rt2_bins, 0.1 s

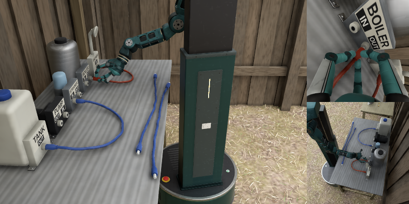R 102 513 44, 21 80 -57, 91 5 41, 16, tips 0 -15 150, 14 8 150, -15 9 150. Base. Camera -1341 427 686, 86 -12 -49, -15 -99 -3

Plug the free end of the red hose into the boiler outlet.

0 128 128 128 128 128 128 253 128 129 127 127 127 127 129 127 127 128 128 128
